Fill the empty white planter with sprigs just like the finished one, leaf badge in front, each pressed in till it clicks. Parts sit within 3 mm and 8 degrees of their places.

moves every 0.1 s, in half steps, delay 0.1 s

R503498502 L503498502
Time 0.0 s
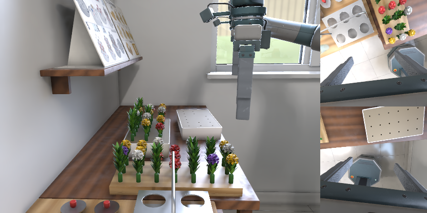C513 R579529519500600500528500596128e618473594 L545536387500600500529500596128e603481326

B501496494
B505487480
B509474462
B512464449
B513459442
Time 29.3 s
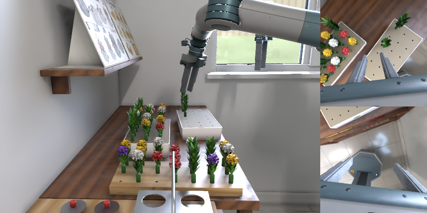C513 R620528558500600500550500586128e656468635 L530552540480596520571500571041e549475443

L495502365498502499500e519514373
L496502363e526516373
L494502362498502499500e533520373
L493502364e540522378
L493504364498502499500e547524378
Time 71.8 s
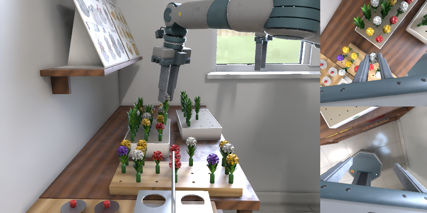C513 R620529558500600500551500586128e656468635 L505544463485598514574501568025e568484384

L547474629
L550476628e459470584
L550476628502498501500e461466591
L549476630e464466593
L549476630e466470601
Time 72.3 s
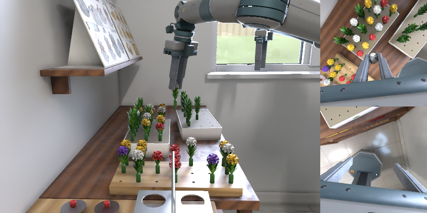C513 R620529558500600500550500586128e656468635 L515539491486598514573501569025e559477401

L547476629500498500500e469470606
L547476629e473472612
L547476629e479472613
L550476628502498501500e484474617
L550476628e490476619
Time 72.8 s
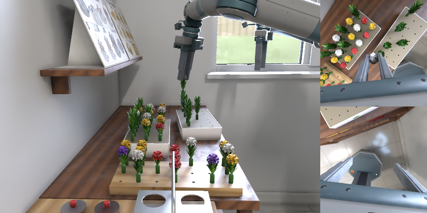C513 R620529558500600500550500586128e655468635 L525535520485598514572501570025e552470424

L550476628503498500500e495478625
L547478629e501480627
L547478629502498501500
L547484629
L548496627
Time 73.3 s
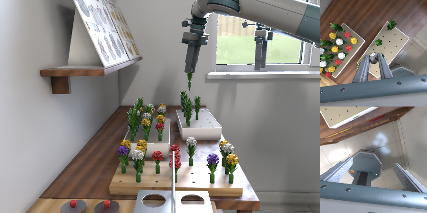C513 R620529558500600500551500586128e655468635 L535530549485598514570500571025e552464451

L546524617e518512622
L541554604e517526606
L528588570e506546576
L514612538e496560546
L506618512
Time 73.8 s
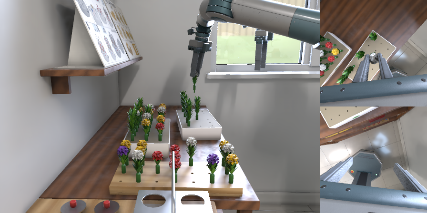C513 R620529559500600500550500586128e655468635 L544540572485598514570501571025e555467476

L502610501
L504586498
L502564497
L501534498
L501514498
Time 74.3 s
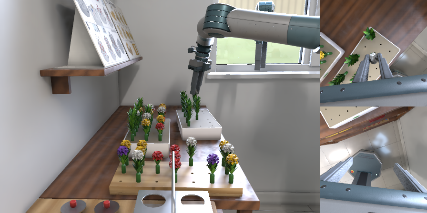C513 R620529559500600500551500586128e655468635 L544561573485598514570501571025e553480479

hold
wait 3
L500498497
hold
L501498496
hold
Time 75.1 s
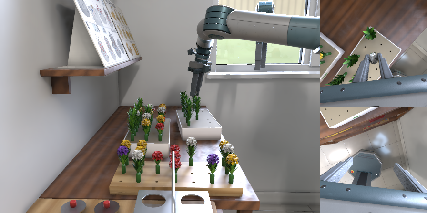C513 R620529559500600500551500586128e656468635 L544563573485598514570501571025e552481479

hold
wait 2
L501502498
L500506500
L502510501
L502512501
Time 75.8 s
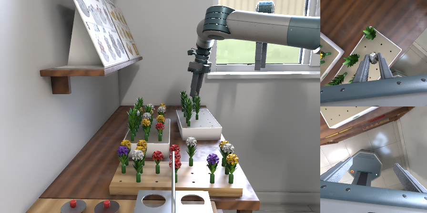C513 R620529559500600500551500586128e656468635 L544563572485598514570500571025e552481479

L503512500
L502512497
L502512497
L501512498
L501512498
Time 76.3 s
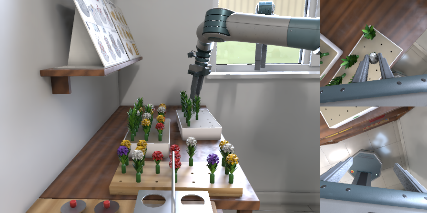C513 R620529559500600500551500586128e656468635 L544566572485598514570500571028e552483479

L501512498
L501512498
L501512498e501508506
L501512498e501508506
L501512498e501508506
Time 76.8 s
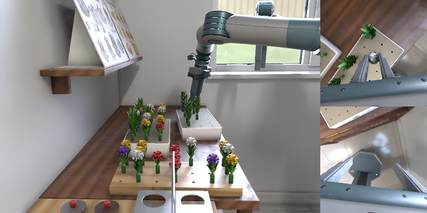C513 R620529559500600500551500586128e656468635 L544570573485598514570500571030e552485479

L501516498e501510506
L501520498
L501524498
L501530498
L502534497
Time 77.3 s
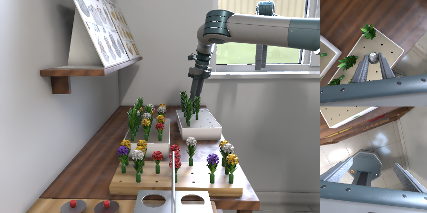C513 R620528558500600500551500586128e655468635 L544570573484598515570501571030e552485480

L502536497
hold
hold
R500500500 L501498498498500499500
hold
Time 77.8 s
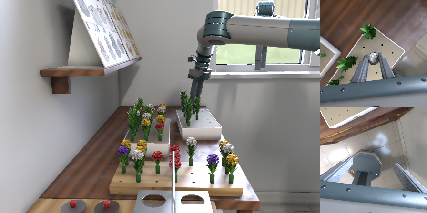C513 R620529558500600500551500586128e655468635 L543572573484598515570500571030e552486480

hold
hold
hold
hold
L504496498498500499511
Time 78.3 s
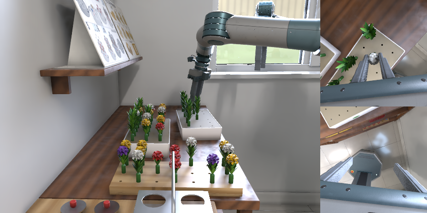C513 R620529559500600500551500586128e656468635 L543572573484598515570500571030e552486480

L504494498
L502492497
L502490497
L502472497
L502450497
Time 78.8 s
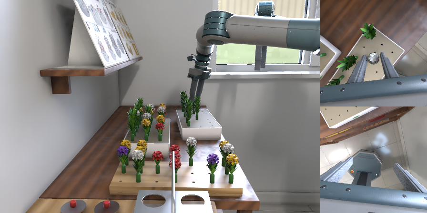C513 R620529559500600500551500586128e656468635 L544570573485598514570500571041e552485480

L498424489
L492412474e500452476
L481416444
L470432416
L460460392
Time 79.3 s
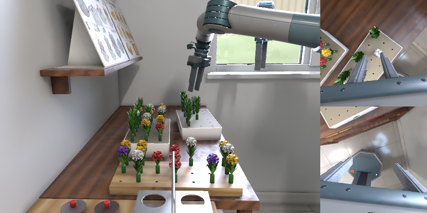C513 R620529559500600500550500586128e655468635 L542554567484598515570501571041e552477474

L456482381e483498388
L454498377e487504386
L455504378e491510390
L455506378498502499500e497512389
L457506379e502514392
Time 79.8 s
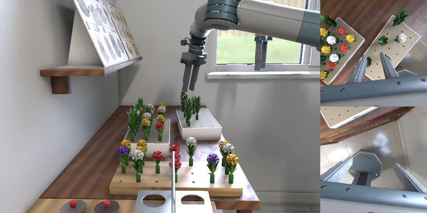C513 R620529558500600500551500586128e656468635 L531551541485598515570500571041e549475449

L456506377e507514391
L458506378e511520394
L455508378500502500500e515520397
L457508379e519520403
L457508379e524518406
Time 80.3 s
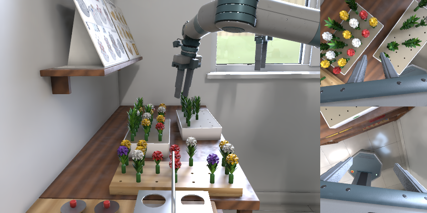C513 R620529558500600500551500586128e656468635 L521553513485598515571500570041e551478423

L457506379
L457506379497502500500
L455506378
L456506381
L457506379500502500500e534518430
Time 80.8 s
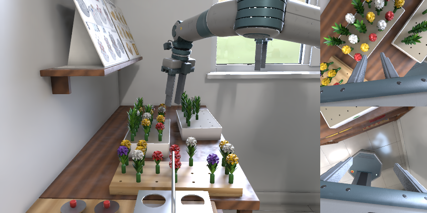C513 R620529558500600500551500586128e656468635 L511555486486598515572500569041e557483402

L457506379e534514436
L457506379
L457506379
L457506379
L457506379
